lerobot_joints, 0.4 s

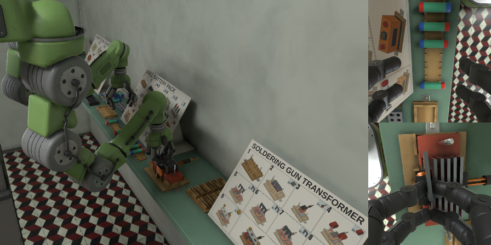R joints -24 -13 38 93 126 140 152, 442 -36 96, 16 6 -99, 99 -3 16, 0, tips 18 -8 145, 18 7 145, -18 6 143, -18 -5 143. L joints 25 -15 68 65 107 162 82, 442 369 154, 0 0 -100, -100 1 0, 66, tips 18 41 146, 18 -41 146, -18 -41 146, -18 41 147. Torso joints 744. Base. Camera -44 -915 787, 49 74 -47, 85 -52 6
{"right_j1.pos": -24.4, "right_j2.pos": -12.9, "right_j3.pos": 38.3, "right_j4.pos": 93.1, "right_j5.pos": 125.6, "right_j6.pos": 139.7, "right_j7.pos": 151.8, "right_grip.pos": 0, "right_thumb_x.pos": 17.6, "right_thumb_y.pos": -7.7, "right_thumb_z.pos": 145.0, "right_index_x.pos": 18.4, "right_index_y.pos": 7.4, "right_index_z.pos": 144.9, "right_middle_x.pos": -18.4, "right_middle_y.pos": 5.8, "right_middle_z.pos": 143.0, "right_ring_x.pos": -18.4, "right_ring_y.pos": -5.3, "right_ring_z.pos": 143.1, "left_j1.pos": 25.3, "left_j2.pos": -15.4, "left_j3.pos": 68.5, "left_j4.pos": 64.8, "left_j5.pos": 107.4, "left_j6.pos": 162.1, "left_j7.pos": 81.5, "left_grip.pos": 52, "left_thumb_x.pos": 18.4, "left_thumb_y.pos": 41.0, "left_thumb_z.pos": 146.4, "left_index_x.pos": 18.4, "left_index_y.pos": -40.7, "left_index_z.pos": 146.3, "left_middle_x.pos": -18.4, "left_middle_y.pos": -40.9, "left_middle_z.pos": 146.3, "left_ring_x.pos": -18.4, "left_ring_y.pos": 40.9, "left_ring_z.pos": 146.7, "t1.pos": 744.0, "forward.pos": 0.0, "left.pos": 0.0, "turn_left.pos": 0.0}

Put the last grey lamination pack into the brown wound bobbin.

{"right_j1.pos": -24.4, "right_j2.pos": -12.9, "right_j3.pos": 38.3, "right_j4.pos": 93.2, "right_j5.pos": 125.6, "right_j6.pos": 139.7, "right_j7.pos": 151.8, "right_grip.pos": 4, "right_thumb_x.pos": 17.7, "right_thumb_y.pos": -11.1, "right_thumb_z.pos": 144.9, "right_index_x.pos": 18.4, "right_index_y.pos": 11.1, "right_index_z.pos": 145.1, "right_middle_x.pos": -18.4, "right_middle_y.pos": 9.3, "right_middle_z.pos": 143.0, "right_ring_x.pos": -18.4, "right_ring_y.pos": -8.8, "right_ring_z.pos": 143.1, "left_j1.pos": 25.3, "left_j2.pos": -15.4, "left_j3.pos": 68.5, "left_j4.pos": 64.8, "left_j5.pos": 107.4, "left_j6.pos": 162.1, "left_j7.pos": 81.5, "left_grip.pos": 53, "left_thumb_x.pos": 18.4, "left_thumb_y.pos": 41.0, "left_thumb_z.pos": 146.3, "left_index_x.pos": 18.4, "left_index_y.pos": -41.4, "left_index_z.pos": 146.3, "left_middle_x.pos": -18.4, "left_middle_y.pos": -41.3, "left_middle_z.pos": 146.3, "left_ring_x.pos": -18.4, "left_ring_y.pos": 41.3, "left_ring_z.pos": 146.8, "t1.pos": 744.0, "forward.pos": 0.0, "left.pos": 0.0, "turn_left.pos": 0.0}
